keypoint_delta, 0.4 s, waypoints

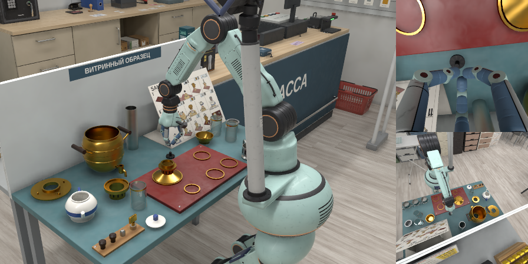R -94 814 1534, 0 100 -1, -97 0 -24, 6, tips 0 -13 143, 8 5 142, -9 5 142. Base. Camera 879, 2 44 90, 100 -3 0

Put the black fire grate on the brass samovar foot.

R500522515517501507484501499t500494503i508505504m492505504 B500500500
